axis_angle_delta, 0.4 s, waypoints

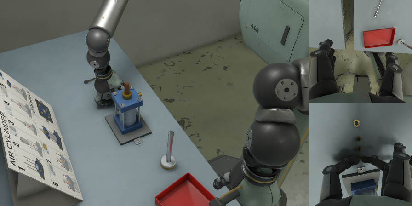R 520 -292 8, -18 0 -98, -98 -2 18, 4, tips 0 -12 129, 23 85 142, 0 10 131, -23 86 142. L 537 401 341, 0 0 -100, 0 -100 0, 126, tips 0 76 145, 23 -74 147, 0 -74 147, -23 -74 147. Base. Camera 866 606 996, -35 -60 -72, -88 47 4

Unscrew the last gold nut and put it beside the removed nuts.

right position: 0.0 0.0 -0.2; rotation: -0.08 -0.55 0.83 0.1; gripper: 0.0; thumb: 0.0 0.6 -0.3; index: 0.0 0.1 0.0; middle: 0.0 -1.0 -0.5; ring: 0.0 0.2 -0.2
left position: 0.0 0.0 0.0; rotation: -0.98 0.20 -0.02 0.1
base: 0.0 0.0 0.0
